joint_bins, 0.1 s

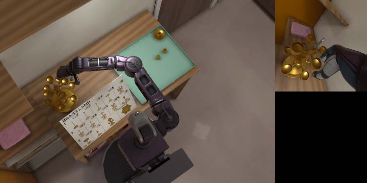R joints 90 7 -92 69 85 -52 10, 574 131 266, -1 0 -100, 58 81 0, 32, tips 12 9 104, 13 70 105, 5 36 62, -8 34 54, -18 33 49. Torso joints 681. Base. Camera -34 166 1688, 23 -22 -95, -55 -83 6

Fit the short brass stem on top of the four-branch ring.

130 140 127 142 122 126 143 79 128 128 128 128 127 128 128 128 128 128 128 128 128 128 128 128 128 128 128
